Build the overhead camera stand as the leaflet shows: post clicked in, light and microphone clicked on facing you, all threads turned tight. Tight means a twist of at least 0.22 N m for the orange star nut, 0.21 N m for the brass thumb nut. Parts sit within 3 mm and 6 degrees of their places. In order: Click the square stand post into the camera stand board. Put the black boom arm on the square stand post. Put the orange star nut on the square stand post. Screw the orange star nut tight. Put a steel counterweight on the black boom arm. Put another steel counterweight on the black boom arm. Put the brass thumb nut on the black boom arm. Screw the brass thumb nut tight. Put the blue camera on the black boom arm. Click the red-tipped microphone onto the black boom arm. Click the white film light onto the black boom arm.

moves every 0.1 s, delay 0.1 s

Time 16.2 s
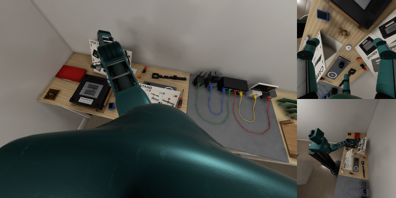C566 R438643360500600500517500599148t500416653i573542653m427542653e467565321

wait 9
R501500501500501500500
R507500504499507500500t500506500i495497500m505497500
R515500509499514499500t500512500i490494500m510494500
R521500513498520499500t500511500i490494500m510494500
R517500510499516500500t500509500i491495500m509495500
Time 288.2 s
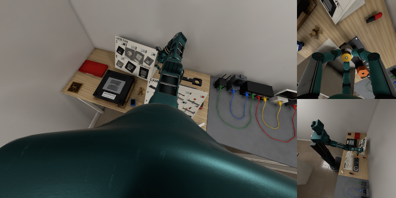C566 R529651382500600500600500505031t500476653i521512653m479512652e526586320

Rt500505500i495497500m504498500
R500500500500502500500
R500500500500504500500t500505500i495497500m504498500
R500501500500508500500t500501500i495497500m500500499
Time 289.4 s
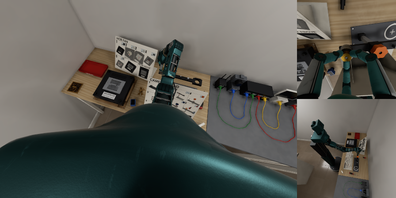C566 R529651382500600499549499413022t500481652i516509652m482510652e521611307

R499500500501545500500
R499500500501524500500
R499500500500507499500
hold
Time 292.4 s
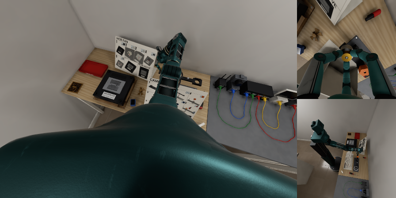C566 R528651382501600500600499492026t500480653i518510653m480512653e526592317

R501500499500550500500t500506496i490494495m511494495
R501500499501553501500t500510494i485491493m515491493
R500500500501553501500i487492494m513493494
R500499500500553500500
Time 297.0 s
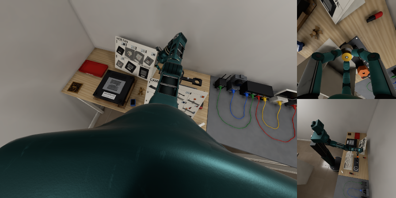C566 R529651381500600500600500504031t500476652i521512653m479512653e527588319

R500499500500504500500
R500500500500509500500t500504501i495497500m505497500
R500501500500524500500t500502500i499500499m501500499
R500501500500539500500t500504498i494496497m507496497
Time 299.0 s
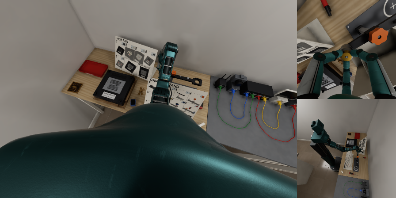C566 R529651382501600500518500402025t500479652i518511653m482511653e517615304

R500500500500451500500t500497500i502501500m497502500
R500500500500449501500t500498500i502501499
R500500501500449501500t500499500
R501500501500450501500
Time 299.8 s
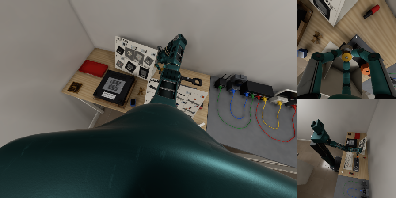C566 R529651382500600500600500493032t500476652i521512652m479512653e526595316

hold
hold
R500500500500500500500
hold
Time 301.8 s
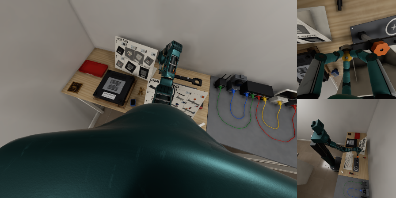C566 R529651382500600500546500411021t500482652i516509652m483510652e520612305

R500500500500540500500
R500499500500537500500
R500499500501519500500t500521488i475486483m527484482
R499499500500505499500t500520489i476487484m525485483
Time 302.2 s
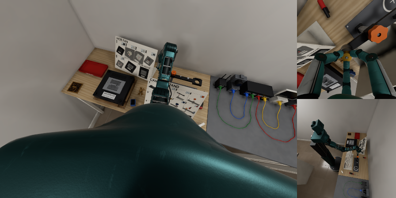C566 R529651382499600500502500400021t500482652i516509652m483510652e516615303

hold
R500499500500500500500
Rt500521489i474486483m527484482
Rt500523487i472485481m529483480
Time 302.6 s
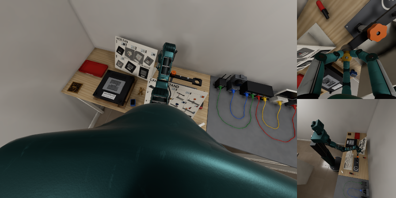C566 R529651382500600500500500400021t500482652i516509652m483510652e516616303

Rt500511495i486492493m515491492
R500499500500499500500t500499500i500500501m500500501
R500499500500494500500i501500500m499500500
R500500500500487500500t500499500i501501500m499501500
R500501499500475500500t500498500i501501499m499501499
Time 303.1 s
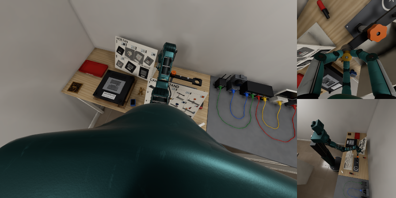C566 R529651382500600500504500400024t500480652i518510653m482511653e516616303

R500501499499461500500t500497499i502501499m498501499
R500500500500452500500
R500499500500449500500
R500499500500449500500t500499500
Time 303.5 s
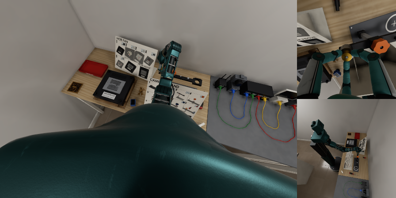C566 R529651382500600500551500414029t500478652i520511652m480511652e520612306

R500499500500449501500t500499501i500500501
R500499501500452501500t500499501i501500501
R500499501500458501500
R500500500500463500500
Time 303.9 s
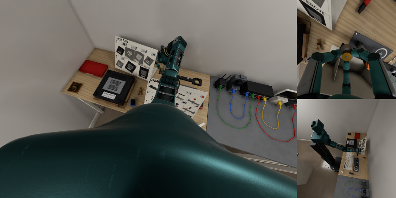C566 R529651381500600500595500469031t500476652i521512652m479512652e525600314

R500500499500476500500
R500499499500490500500
R500500500
hold
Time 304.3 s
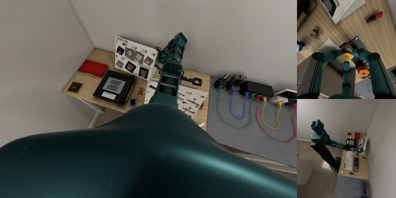C566 R529651381500600500600500504031t500476652i521512653m479512652e527588319

hold
R500500500500501500500t500502500i498499500m501500501
R500500500500502500500t500505500i496497500m503498501
R500500500500504500500t500505500
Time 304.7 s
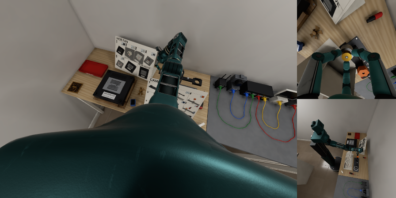C566 R529651382500600500600500504031t500476652i521512653m479512652e527587319

R500500500500509500500t500505500i495497500m505497500
R500500500500522500500t500501499i499499499m502499499
R500501500500536500500t500511495i485492492m515491492
R500501499500545500500t500522488i473484481m528484481
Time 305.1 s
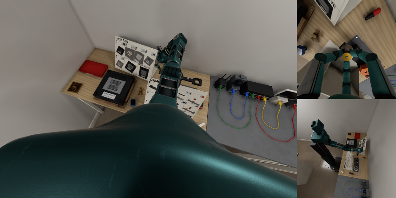C566 R529651382500600500599500488025t500480653i518510653m481511654e526593317

R500500499500550500500t500529483i465480473m536479472
R500500499500553500500t500528483m534480473
R500500499500554500500i467481474
R500500499500554500500
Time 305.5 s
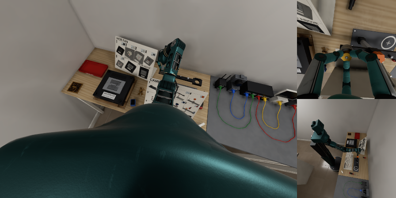C566 R529651381500600500569500428021t500482652i516509652m483510652e522609307

R500500499500554500500
R499500500500541499500
R499500499500521499500
hold
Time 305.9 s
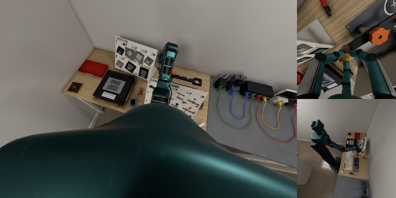C566 R529651382500600500506500400020t500483651i516509652m483510652e516615303

hold
Rt500525485i468481476m532481476
Rt500513494i483490491m517490491
R500500499500499500500t500499500i499500500m501500500
R500500499500492500500i501500500m499500500
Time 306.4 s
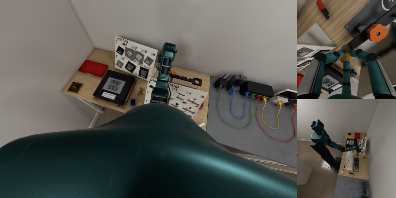C566 R529651382500600500502500400021t500482652i517510652m483510652e516616303

R500500499500483500500t500499500i501501500m499501500
R500501500499470500500t500499499i501501499m499501499
R500501500499457500500t500499499i501501499m498501499
R500500500500451501500
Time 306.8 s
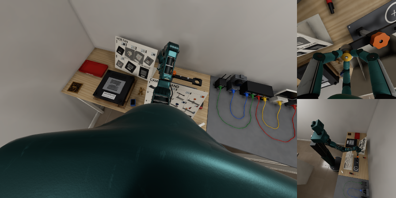C566 R529651381501600499533499406027t500479652i519511652m481511652e518614304

R500499500500450501500m499501500
R500499500500450500500
R500499500500450500500
R500499500500454501500
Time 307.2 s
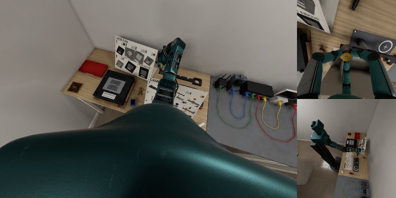C566 R529651381501600500587499451028t500478651i519511652m480512652e523606310

R500499501500459501500
R500499500500468500500
R500499500500482500500
Rt500499501i501500501
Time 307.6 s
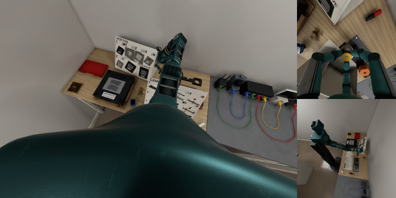C566 R529651381501600500600499502028t500478651i520511652m480512652e526590318

Rt500498501m499500501
Rt500498501i501501501
R500500500t500503500i497498500m503499500
R500500500500501500500t500504500i496497500m504498500
R500500500500503500500t500504500m504498500
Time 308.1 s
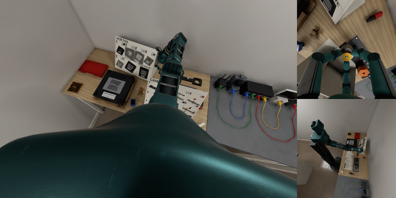C566 R529651381500600500600500504030t500477652i520512653m480512652e526588319

R500500500500505500500t500504500i499500500m504498500
R500500500500513500500t500503499i495497498m505497498
R500501500500529500500t500514493i481489489m518489489
R500501500500542500500t500520489i473484482m526485483
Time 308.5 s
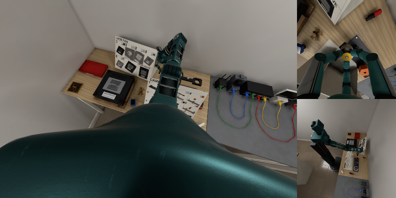C566 R529651382500600500600499494024t500480653i518511653m482510653e526591318

R500500500501549500500t500521489i473484482m526485483
R500500499501551500500t500522487i471483479m529484479
R500500499500552500500t500525485i469482477m531482476
R500500500500546500500t500527483i467481474m533481474
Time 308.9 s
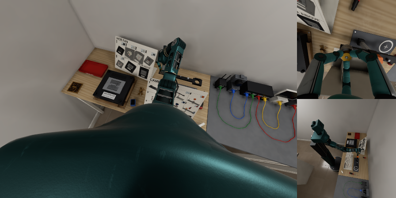C566 R529651381500600500576500435021t500482652i516509652m483510652e523608308

R500500500500494500500
Rt500526484
Rt500524485
hold
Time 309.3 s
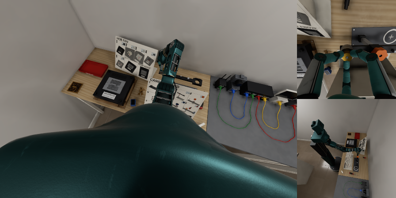C566 R529651382500600500567500426020t500483651i517510652m483510652e522609307

hold
R501500499500524500500
R501500499500545500500
R501500499500536500500
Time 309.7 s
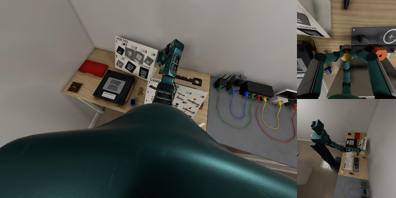C566 R529651382500600500558499419021t500483651i517510652m483510652e521611306

R500499498500515500500
hold
hold
Rt500519490i473485482m526485482
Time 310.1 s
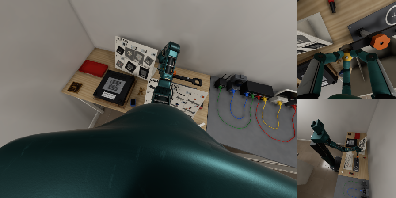C566 R529651382500600500529500404020t500483650i517510652m484509651e518614304

Rt500507497i490494495m510495495
Rt500499500i501500500m499500500
Rt500499500
Rt500499500i501501500m499501500
Rt500499500i502501500m499501500
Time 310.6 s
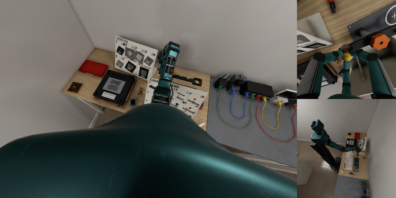C566 R529651381500600500529500404025t500480651i518511652m482510652e518614304

Rt500499499m498501500
hold
hold
R500500500
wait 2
R500489500t500494501i505503500m495503500
R497478500t500487501i511506500m489506500
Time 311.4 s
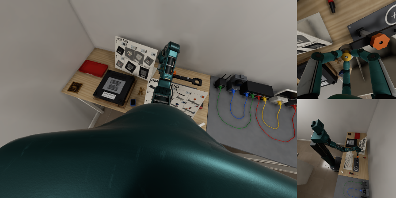C566 R529651381500600500529499404029t500478651i520512652m480512652e518614304

R483474498500497499500t500481501i515509500m485509500
R465480496499493499500t500484501i514508500m486508500
R448493492499488499500
R440508488499485499500i505503500
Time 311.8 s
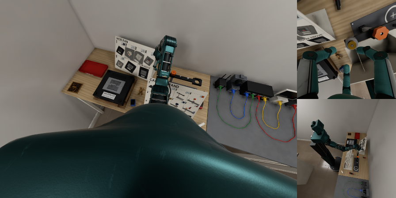C566 R519642380501600500535499406065t500459652i535520652m465520652e515613306

R440520481499482498500t500498500
R445525476499480498500
R450529470499479499500
R454531465499479500500
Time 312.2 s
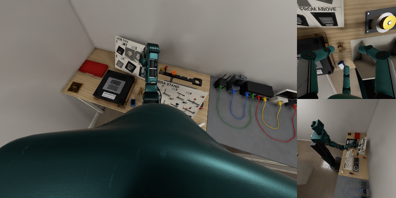C566 R496650372505600499559497419071t500456652i538522652m462522652e504620300

R458533461499480500500
R462534458499481501500
R468535454499485501500
R473536451499488502500
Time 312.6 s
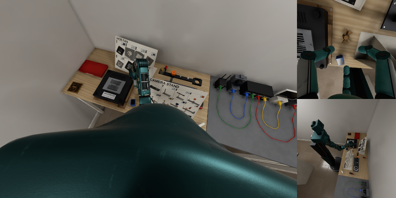C566 R478664356505600500579496439071t500456652i538522652m462522652e498629287

R478536451500491503500
R482535453500493503500
R487534459500494502500
R490532467500496502500
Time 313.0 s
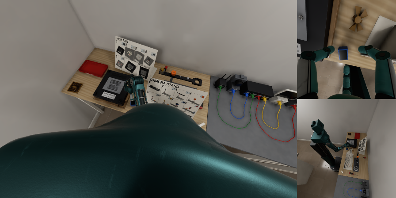C566 R469678336502600500586498449071t500456652i538522652m462522652e498638267

R493527478500497502500
R496522487
R499513495
R500505499
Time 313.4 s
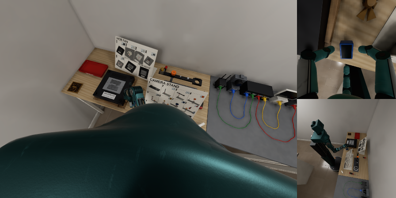C566 R467689327500600500588500452071t500456652i538522652m462522652e499640256

hold
R500500500
R500501500
R500506500
R500511500499500500500
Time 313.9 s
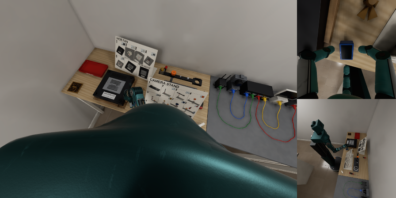C566 R467690327500600500588500452071t500456652i538522652m462522652e500640255

R500514500
R500514500
R500512500
R500508500
